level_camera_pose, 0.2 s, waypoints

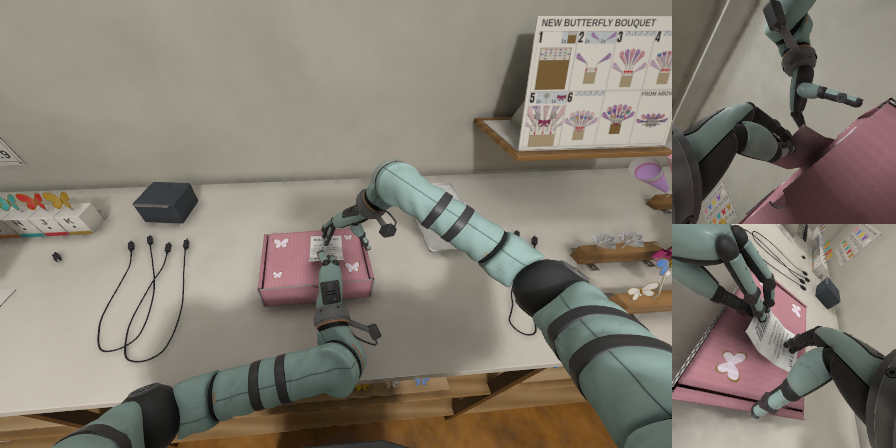R 29 456 397, 8 100 -2, -96 8 26, 81, tips 13 -10 103, 18 89 104, 3 90 105. L -15 440 335, -16 44 88, 8 90 -43, 0, tips 12 -37 104, 18 -43 105, 1 -44 106. Base. Camera 1368, 1 70 71, 100 -1 0
R507614349508600498404508526081t500500500i500500500m500500500 L496610334484544588508590457000t500500500i500500500m500500500 B500500500

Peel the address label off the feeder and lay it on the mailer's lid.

R507616349508600497404509526080t500500501m500499500 Lt506469481i498522488m504512493
